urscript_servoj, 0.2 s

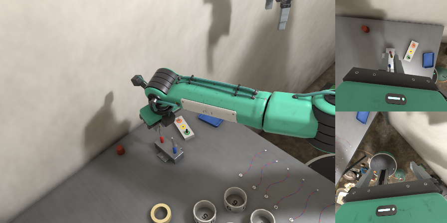R joints -27 133 43 124 -54 77 -125, 436 -248 299, 0 0 -100, 0 -100 0, 110. L joints 93 -2 -104 33 111 -69 -26, 825 -24 122, 16 -25 -95, -85 -53 0, 15. Torso joints 639. Camera 764 568 818, 3 -68 -73, -99 7 -11
servoj([-0.4647, 2.3132, 0.7589, 2.1623, -0.9431, 1.3365, -2.1817]) # right
rq_move(0) # right
servoj([1.6173, -0.0328, -1.8114, 0.5696, 1.9298, -1.2027, -0.4522]) # left
rq_move(220) # left
set_torso([0.639])

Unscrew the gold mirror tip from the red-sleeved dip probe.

servoj([-0.4650, 2.3139, 0.7590, 2.1630, -0.9432, 1.3358, -2.1809]) # right
servoj([1.6027, -0.0592, -1.7841, 0.4932, 1.9528, -1.2466, -0.6611]) # left
